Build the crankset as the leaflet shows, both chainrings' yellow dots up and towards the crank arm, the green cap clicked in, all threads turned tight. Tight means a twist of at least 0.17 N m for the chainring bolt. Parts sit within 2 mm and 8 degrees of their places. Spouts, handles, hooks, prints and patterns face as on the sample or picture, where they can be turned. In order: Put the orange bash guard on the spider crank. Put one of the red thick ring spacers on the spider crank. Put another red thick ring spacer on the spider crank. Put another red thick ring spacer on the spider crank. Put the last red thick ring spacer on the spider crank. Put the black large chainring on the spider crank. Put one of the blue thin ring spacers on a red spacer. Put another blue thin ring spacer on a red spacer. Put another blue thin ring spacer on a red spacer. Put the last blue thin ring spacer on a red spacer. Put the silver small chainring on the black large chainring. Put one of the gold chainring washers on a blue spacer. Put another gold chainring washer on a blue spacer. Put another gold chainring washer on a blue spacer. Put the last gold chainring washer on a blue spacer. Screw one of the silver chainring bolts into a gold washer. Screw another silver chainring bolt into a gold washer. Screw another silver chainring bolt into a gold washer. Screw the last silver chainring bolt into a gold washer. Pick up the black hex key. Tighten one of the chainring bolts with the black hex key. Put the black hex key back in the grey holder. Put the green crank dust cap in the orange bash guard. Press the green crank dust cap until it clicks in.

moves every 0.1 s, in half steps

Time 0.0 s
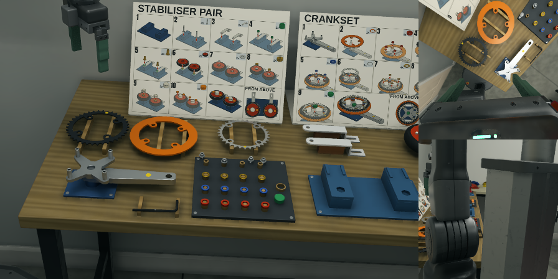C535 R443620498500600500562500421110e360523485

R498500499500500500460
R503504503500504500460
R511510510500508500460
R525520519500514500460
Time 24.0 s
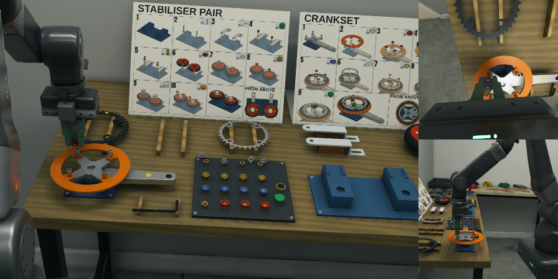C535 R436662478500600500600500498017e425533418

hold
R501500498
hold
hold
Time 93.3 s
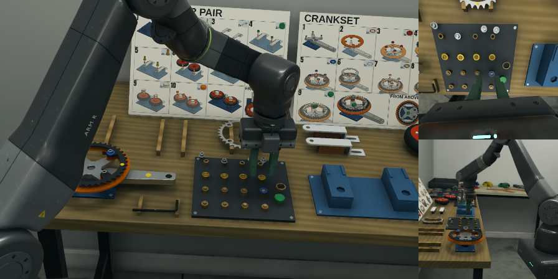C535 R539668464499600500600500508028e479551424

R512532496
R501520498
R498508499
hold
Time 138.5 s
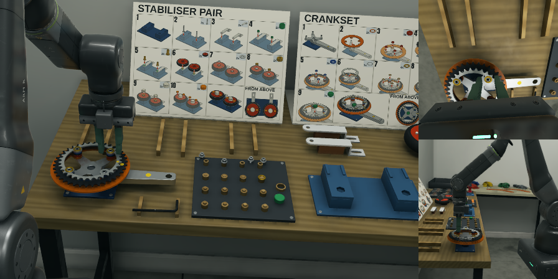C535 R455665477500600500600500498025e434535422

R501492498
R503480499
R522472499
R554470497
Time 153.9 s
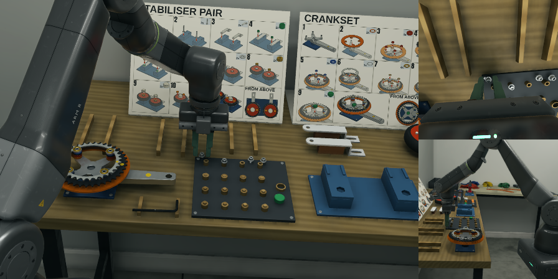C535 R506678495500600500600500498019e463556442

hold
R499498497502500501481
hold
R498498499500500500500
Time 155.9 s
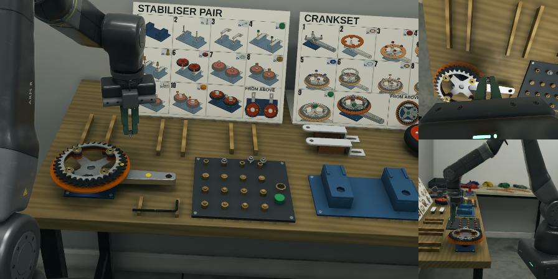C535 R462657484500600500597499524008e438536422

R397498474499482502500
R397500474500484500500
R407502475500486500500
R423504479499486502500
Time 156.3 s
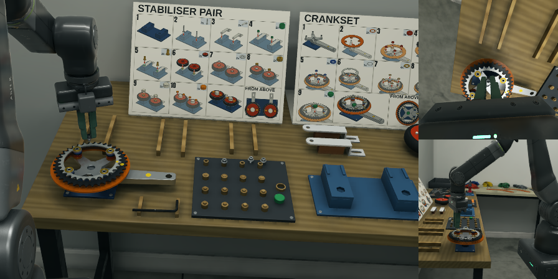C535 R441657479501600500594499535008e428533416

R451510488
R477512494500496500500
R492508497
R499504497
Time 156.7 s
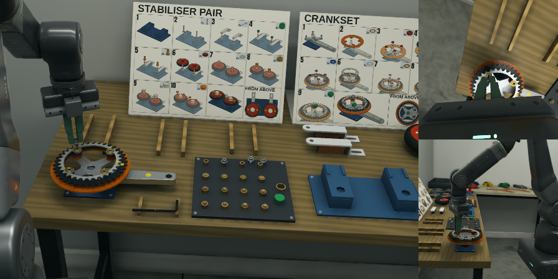C535 R436660478501600500592500538008e425533416

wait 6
R501500498
hold
hold
R501498498
hold
R501504498
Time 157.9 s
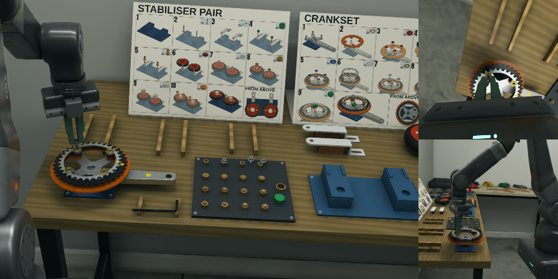C535 R436660478500600500592500538008e425533417

R500510500
R500512500
R501510498
R501508498
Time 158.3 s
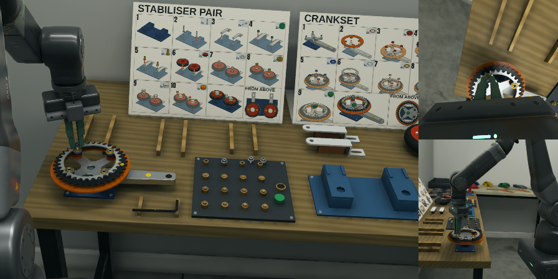C535 R436662478500600500592500538008e425534419

R501506498502508501500
R501504498500544500500
R501502498500582500500
R501502498500600500500
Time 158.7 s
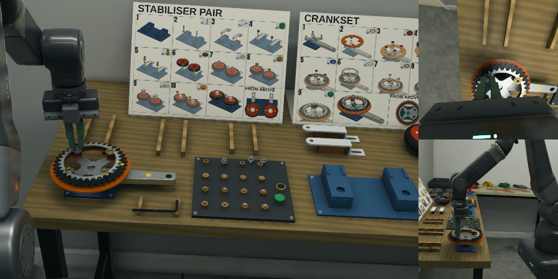C535 R436663478500600500600500507008e425534419

R501502498500604500500
R501502498500604500500
R501502498500604500500
R501502498500604500500
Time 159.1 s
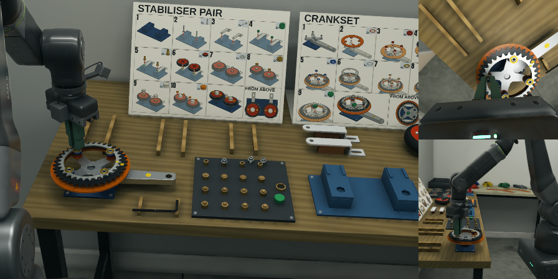C535 R436663478500600500575500434008e425534419

R501502498502604501500
R501502496502604501500
R501502496500604500500
R501502496500604500500
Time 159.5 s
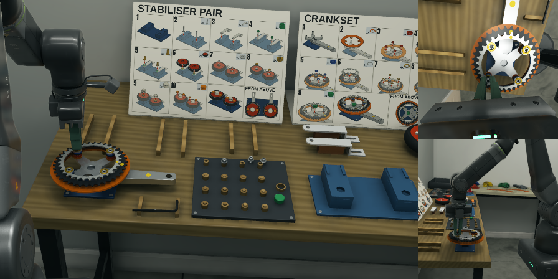C535 R436663478500600501515501401008e425534419

R501502496500604500500
R501502496500606500500
R501502496500606500500
R501502498499604502500
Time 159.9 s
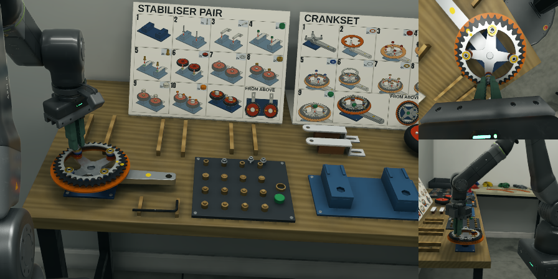C535 R436663478500600501440501420008e425534419

R501502498499596502500
R501502498500560500500
hold
R501502498500504500500
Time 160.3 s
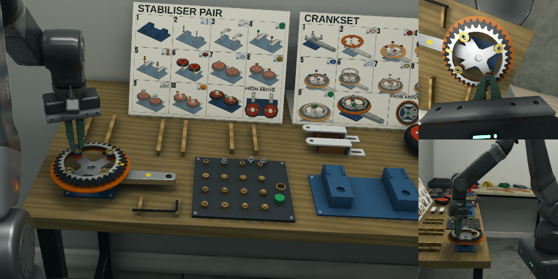C535 R436663478500600501407500464008e425534419

hold
R501502498498500499510
hold
hold
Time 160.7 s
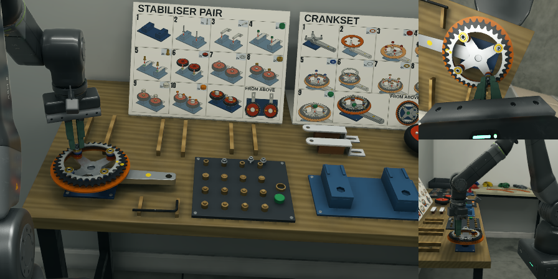C535 R436663478500600500406500465008e425534419

hold
hold
hold
hold
R501498498
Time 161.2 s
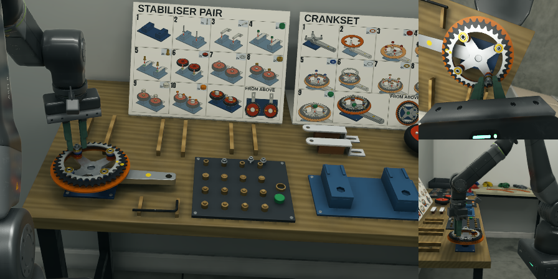C535 R436664478500600500406500465018e425534420

R501498498502492501500
R501498498502454501500
R501498498501414498500
R501498498501396498500
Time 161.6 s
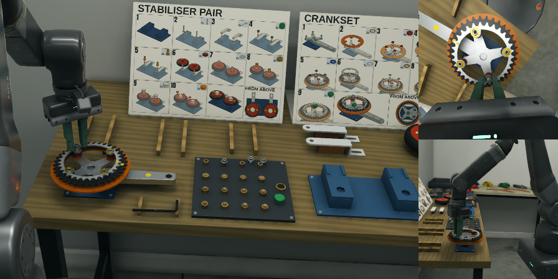C535 R437664478500600500424500435018e425534419

R499498497500394500500
R499498497500394500500
R501500498500392500500
R501500498500392500500
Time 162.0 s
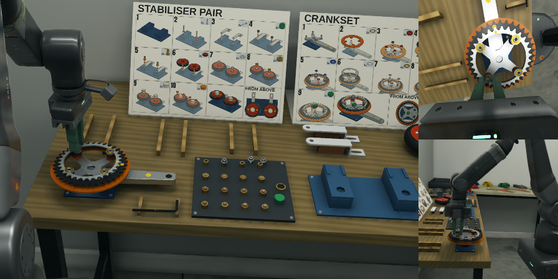C535 R436664478500600500495500400018e425534419

R500498500500394500500
R498498499500394500500
R499498497500392500500
R501500498500392500500
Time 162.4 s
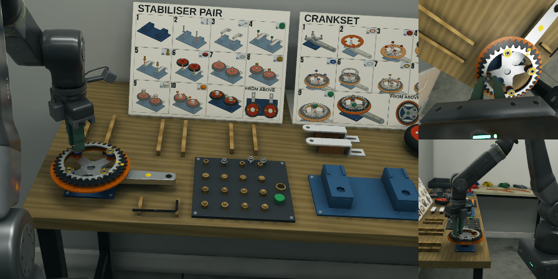C535 R436664478500600500562500421018e425534419

R501500498500394500500
R501498498500394500500
R501498498500392500500
R501498498501392498500
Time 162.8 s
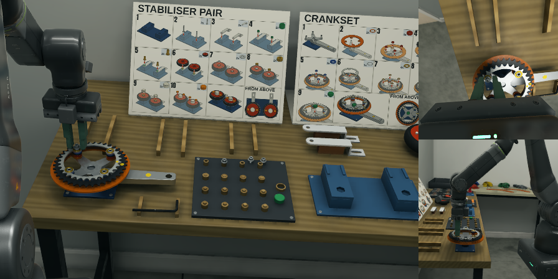C535 R436663478500600500600500502018e425534419

R499498497501394498500
R499498497500394500500
R501500498500392500500
R501500498500392500500
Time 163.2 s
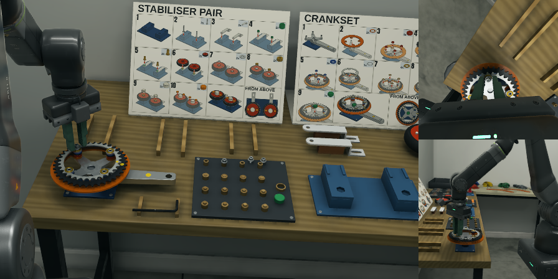C535 R436663478500600500567500575018e425534419

R501498498500394500500
R500498500500394500500
R498498499500392500500
R499498497500392500500
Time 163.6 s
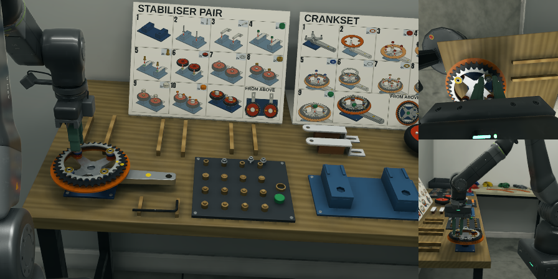C535 R436663478500600500501500600018e425534419

R501498498500394500500
R501500498502394501500
R501500498502392501500
R501498498500392500500
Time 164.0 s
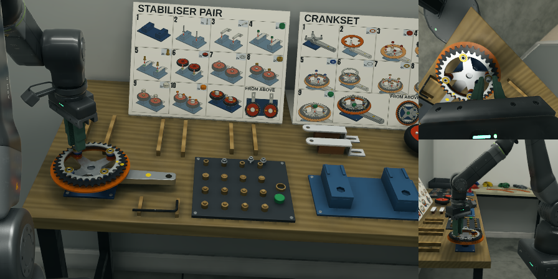C535 R436663478500600500421500561018e425534419

R501498498500400500500
R499498497500440500500
R499498497500480500500
hold
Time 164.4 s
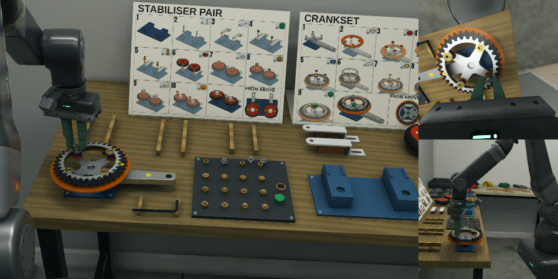C535 R436663478500600500402500518018e425534419

R501500498500500500482
hold
hold
hold
hold
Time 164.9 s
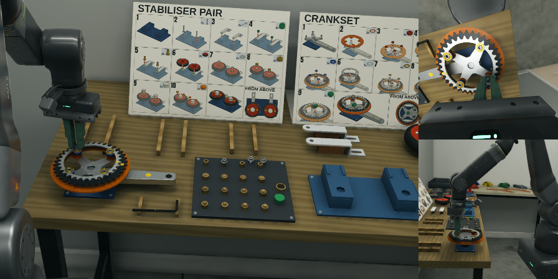C535 R436663478500600500402500518009e425534419

hold
R501498498500508500500
R501498498500546500500
R501498498500586500500
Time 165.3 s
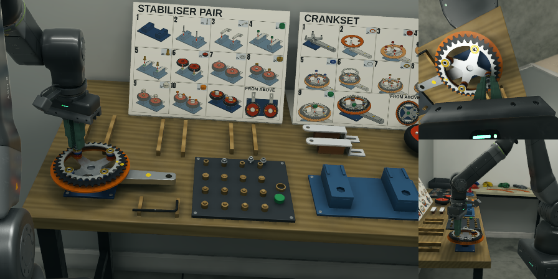C535 R436663478500600500409500541009e425534419

R501498498500604500500
R501498498500608500500
R501498498501608498500
R501498498501606498500
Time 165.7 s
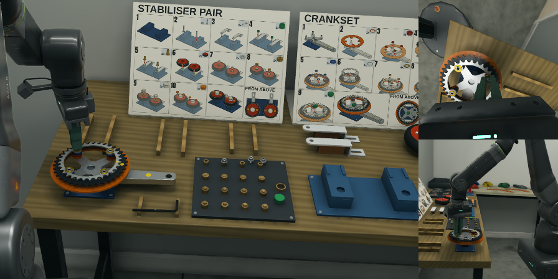C535 R436663478500600500458500591009e425534419

R501498498500606500500
R501498498500608500500
R501498498500608500500
R501498498500608500500
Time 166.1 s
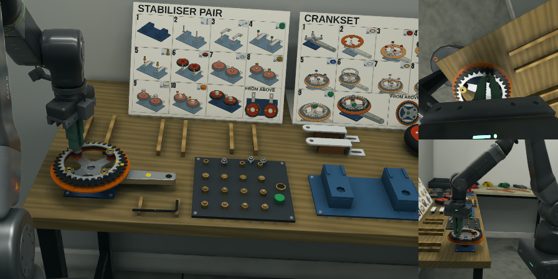C535 R436663478500600500547500588009e425534419

R501498498500608500500
R501498496500606500500
R501500496500606500500
R501500496500608500500
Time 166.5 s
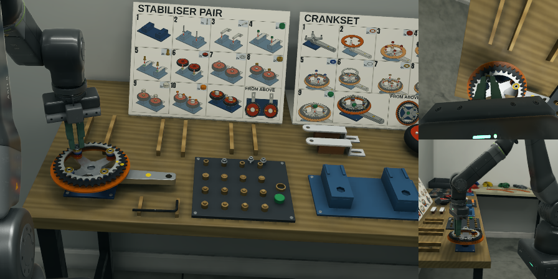C535 R436663478500600500597500525009e425534419

R501500496500608500500
R501500496500608500500
R501500496500608500500
R501500498500608500500
